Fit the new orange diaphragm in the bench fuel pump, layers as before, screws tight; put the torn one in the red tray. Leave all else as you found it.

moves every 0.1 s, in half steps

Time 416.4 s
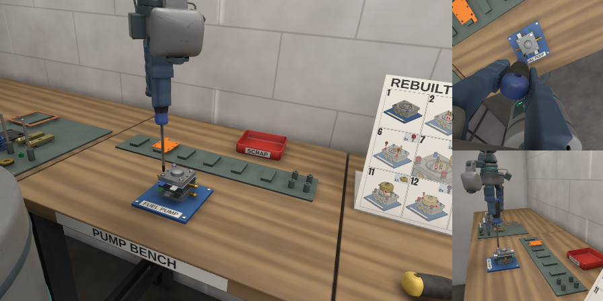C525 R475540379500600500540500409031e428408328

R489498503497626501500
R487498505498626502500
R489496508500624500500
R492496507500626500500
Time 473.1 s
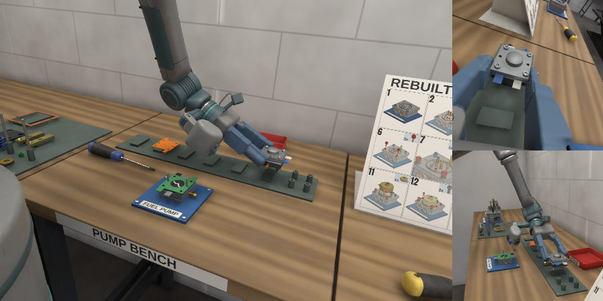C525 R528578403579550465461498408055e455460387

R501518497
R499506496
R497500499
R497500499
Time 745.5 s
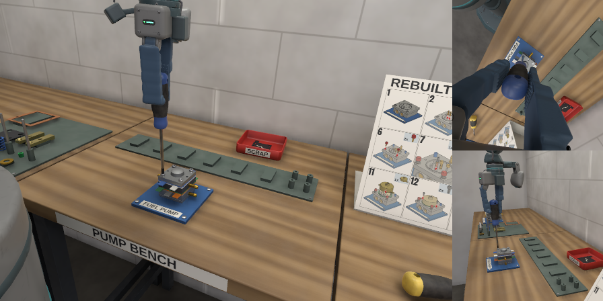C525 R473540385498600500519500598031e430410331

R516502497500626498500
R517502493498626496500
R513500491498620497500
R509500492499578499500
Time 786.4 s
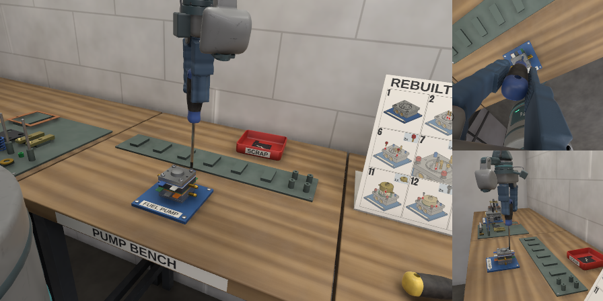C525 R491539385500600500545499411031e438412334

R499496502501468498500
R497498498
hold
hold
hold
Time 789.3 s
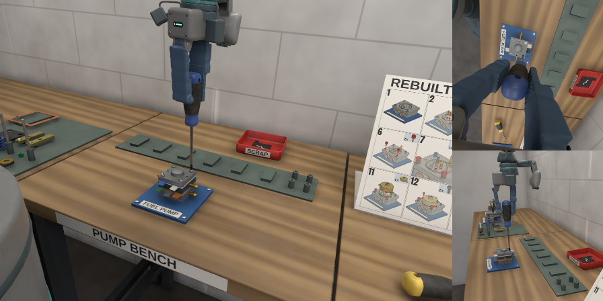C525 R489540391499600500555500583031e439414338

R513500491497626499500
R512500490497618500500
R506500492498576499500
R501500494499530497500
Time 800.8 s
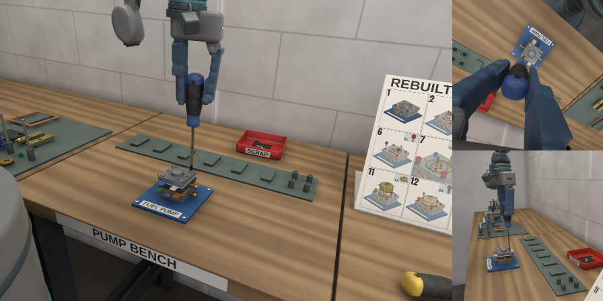C525 R485541386500600499401500513031e436412335

R501502514502628500500
R504502513502628499500
R507502512502628499500
R511502509501626498500
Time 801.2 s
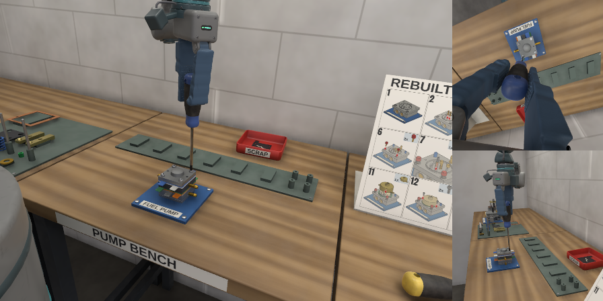C525 R485541390499600499459500591031e437413337

R513502506501626498500
R514502503498628498500
R514502500498628498500
R515502494498628499500
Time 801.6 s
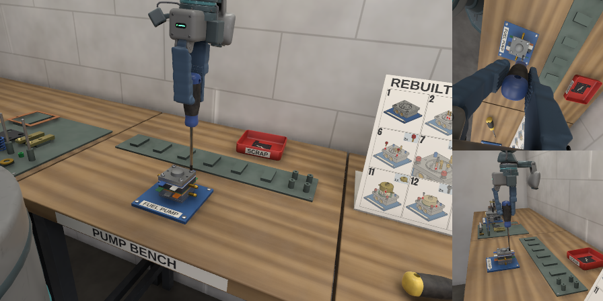C525 R488541391499600500545501589031e439414338

R513502491499628498500
R511502488499628498500
R508502486497626498500
R505502485496618498500
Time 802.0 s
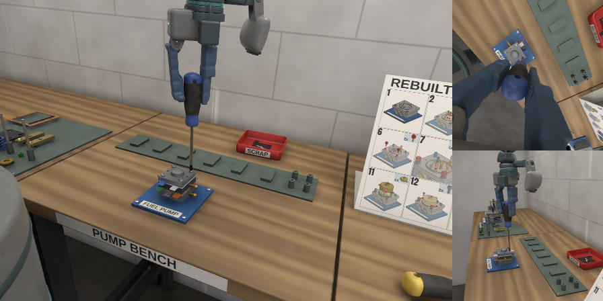C525 R491541389499600501598501520031e440414337

R503502488498578500500
R500502492498532500500
R498502496
hold
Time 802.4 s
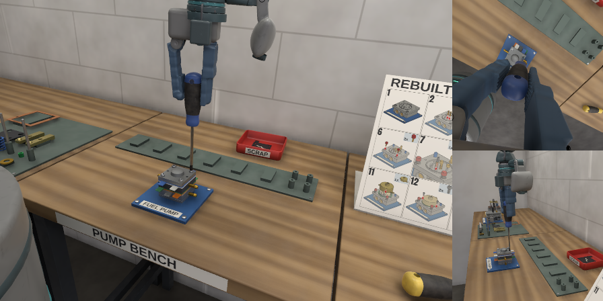C525 R492541388499600501599501486031e440414337

R496500497
R497492496
R498486498498494498500
R496484503498460498500
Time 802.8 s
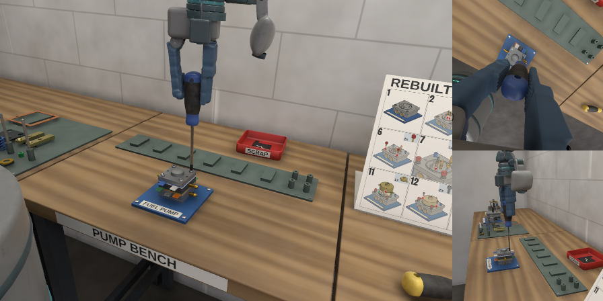C525 R492540388500600500599500487031e439413336

R491492507500422500500
R488496510502402500500
R489498509502400500500
R487496506502400501500
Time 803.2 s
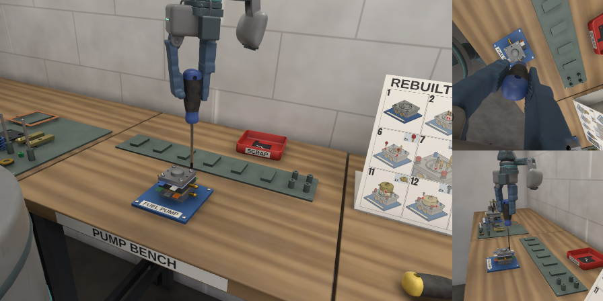C525 R490539390500600500588500547031e439413337

R486498504502400501500
R486496502503400500500
R485496498502400499500
R484496496502400499500
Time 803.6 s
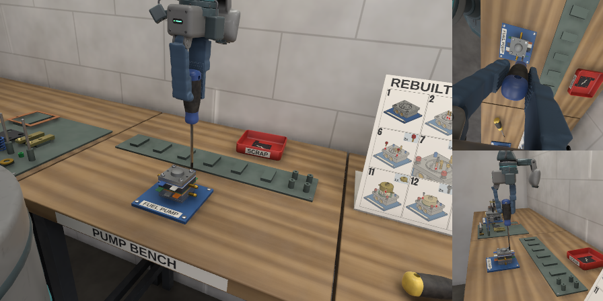C525 R488539391500600500536500593031e438413337

R485498495500406500500
R491498498500438500500
R494500498
hold
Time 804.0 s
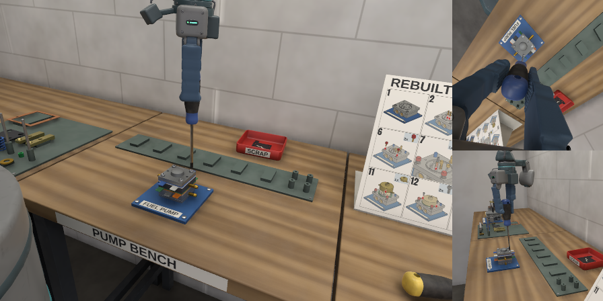C525 R486539390500600500492500600031e437413336

R498498498500500500500
hold
hold
R498506498
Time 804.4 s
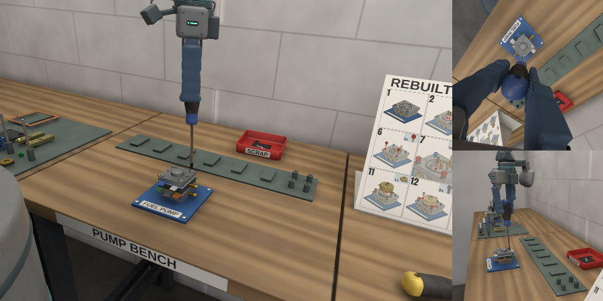C525 R486539390499600500492500600031e437413336

R498512500500504500500
R500510500500526500500
R504504502500552498500
R506502502500566498500
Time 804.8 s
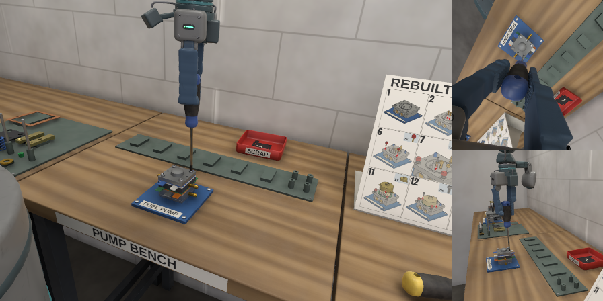C525 R487541391500600500509500600031e438413337

R506502501500570500500
R508502498500570500500
R508502497500570500500
R507502497501570497500
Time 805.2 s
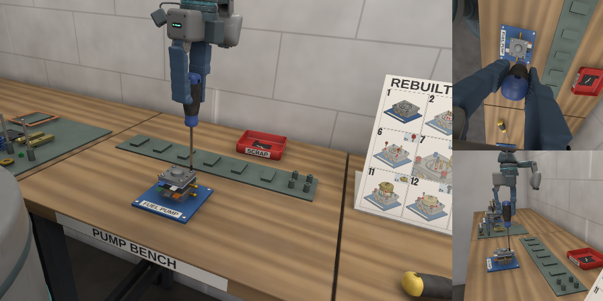C525 R489541391499600500554501584031e439414338

R504502495501568497500
R503502495500554497500
R503502497500538500500
R497498500500490500500
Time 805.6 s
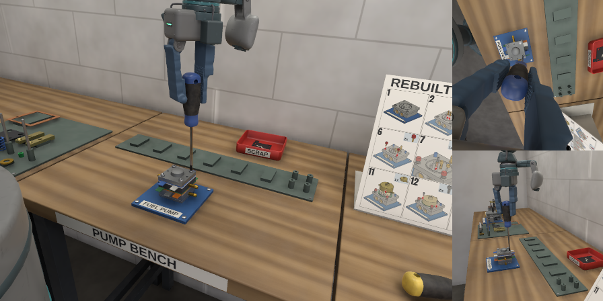C525 R490541390500600500579500561031e439414338

hold
R494498498501488498500
hold
hold
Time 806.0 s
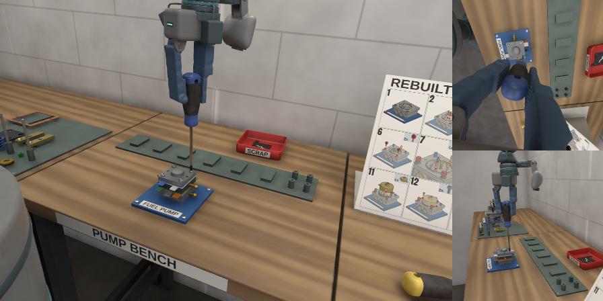C525 R489541390500600500575500566031e439414338

R499488499500498500500
R493478499500490500500
R477472498503464503500
R459474497504436507500
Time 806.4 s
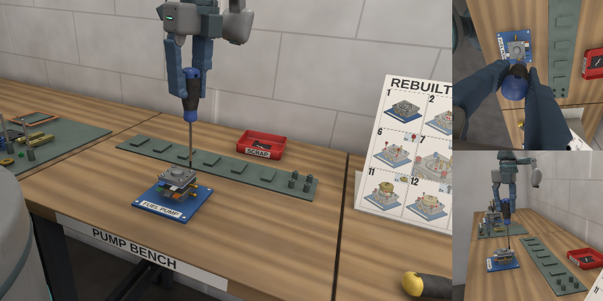C525 R488538390499600500567500574031e437413336

R446482497505416509500
R443488498504406509500
R438494496502402510500
R441496495501400512500
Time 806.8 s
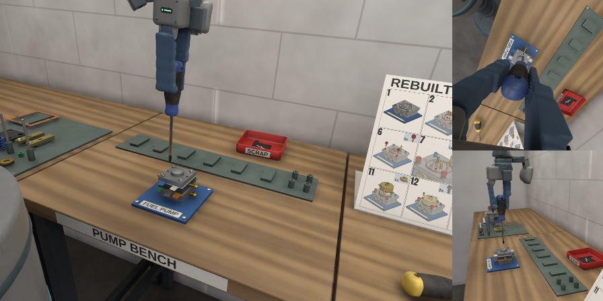C525 R477535390493600500510501600031e433411334

R441496493499400512500
R442498493499400512500
R440498492497398510500
R438498490494396508500
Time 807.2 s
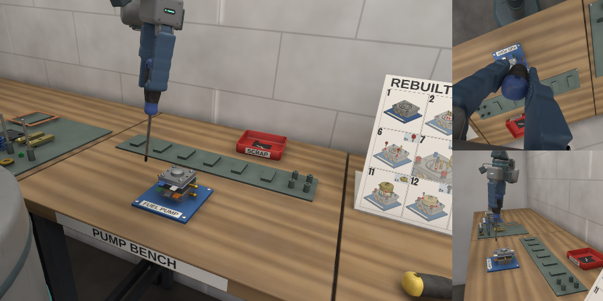C525 R465535389488599491442500581031e430410335

R442496492492398507500
R444496492490400507500
R445498492489400505500
R447498492490400502500
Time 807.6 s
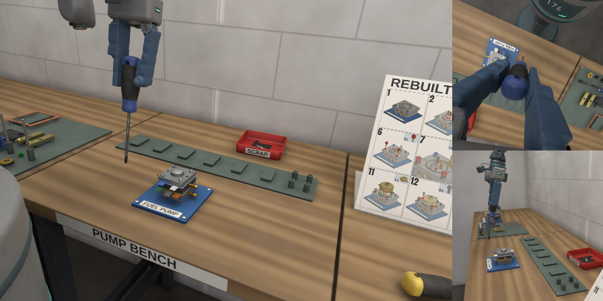C525 R454535388496597477402501522031e424410337

R447500493490400500500
R450508493490400498500
R450532494490402499500
R453556496491408497500
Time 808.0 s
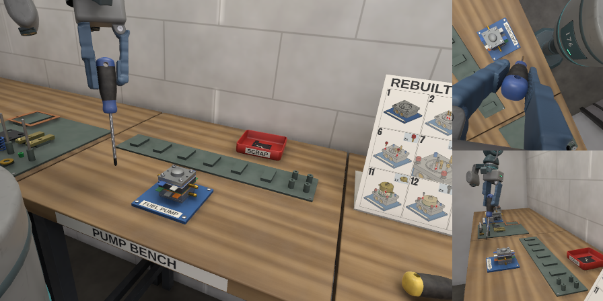C525 R443538387515595474412501452031e417410337

R467568498493432496500
R481568498497460498500
R493560499
R493550501503496503500
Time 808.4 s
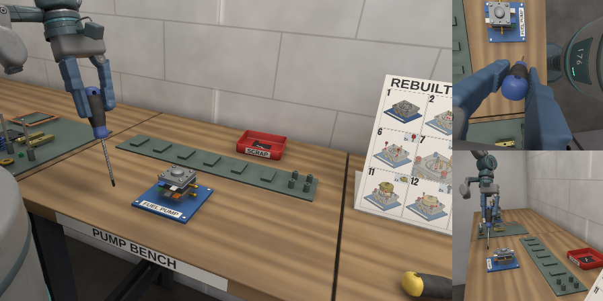C525 R438552387526594477434500425031e415413347

R481538511507500508500
R466534522510500512500
R453538535516502518500
R449548542520502523500
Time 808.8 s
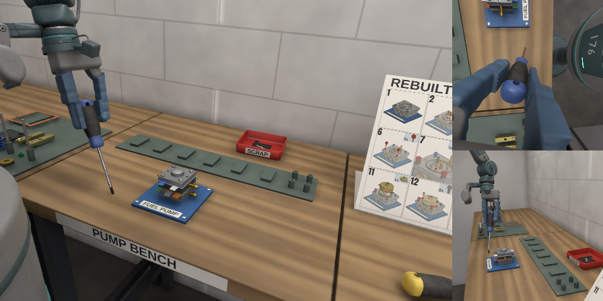C525 R432559392519597483434500425031e415415353

R453558543521500524500
R455558539521500524500
R458560534520500523500
R462562530517502517500
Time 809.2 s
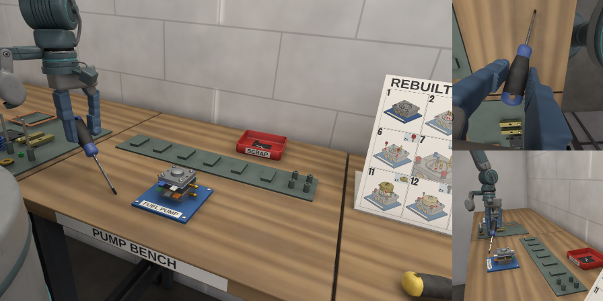C525 R422571400505600495434500425032e415421362

R470566526510502512500
R476566521507502508500
R482562516504500505500
R487552509
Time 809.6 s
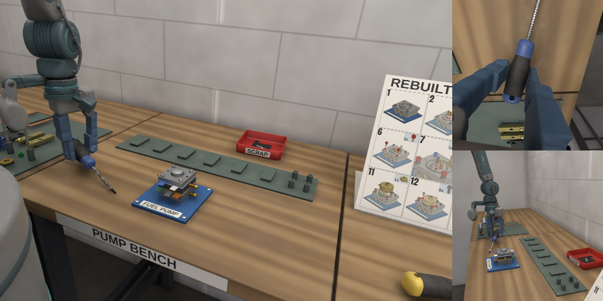C525 R417585405501600499434500425031e415430374

R491534505
R496516501503500503500
hold
R500500497
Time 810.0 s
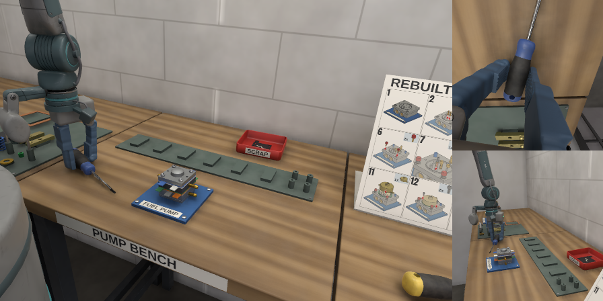C525 R416590406500600500434500425031e414433378

hold
hold
R499498498501500502515
R497498497
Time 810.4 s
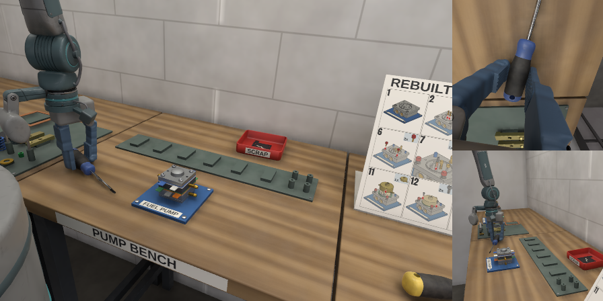C525 R416590406500600500434500425031e414434378

hold
R499496496
R500482497
R500466497
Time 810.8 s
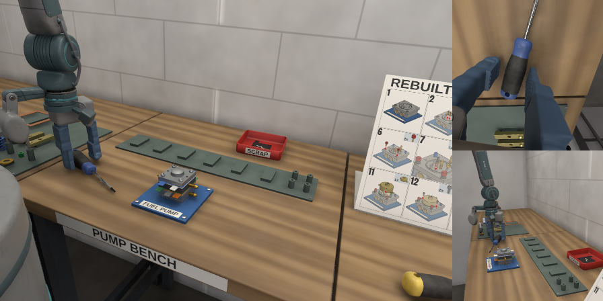C525 R416589405500600500434500425046e414433378

R500442497
R499422496500500500524
R500406497
R500404497
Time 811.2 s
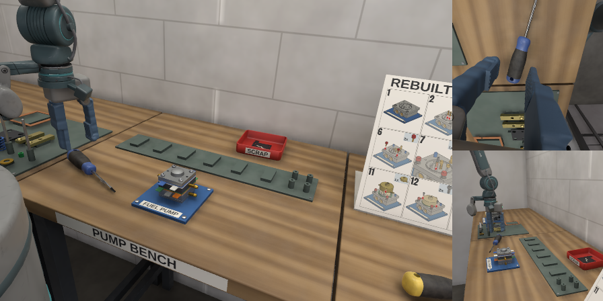C525 R416575405500600500434500425052e413423365

R500422497
R500446497
R502472499
hold
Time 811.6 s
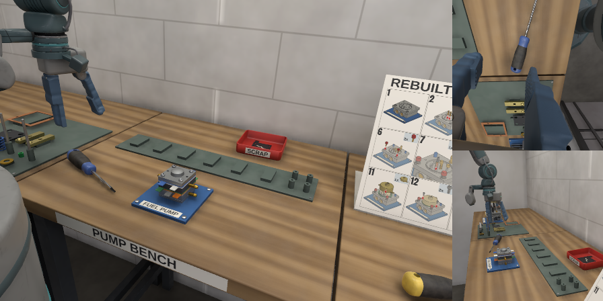C525 R416563405500600500434500425070e413416355

hold
hold
hold
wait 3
R503498497
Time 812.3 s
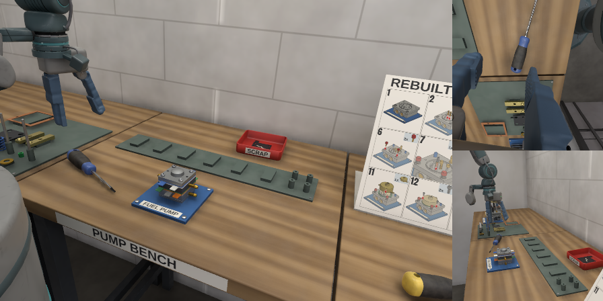C525 R416563405500600500434500425070e413416355

hold
hold
hold
hold
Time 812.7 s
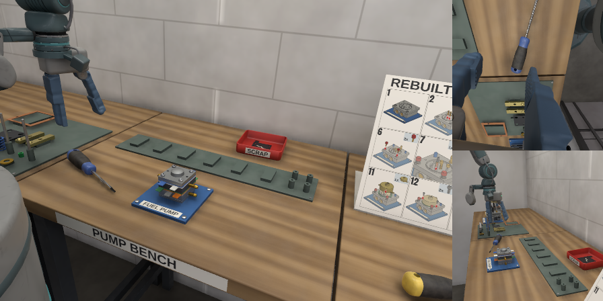C525 R416563405500600500434500425070e413416355

hold
hold
hold
hold
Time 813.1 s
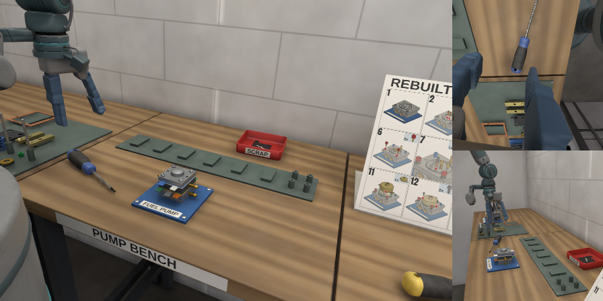C525 R416563405500600500434500425070e413416355

done
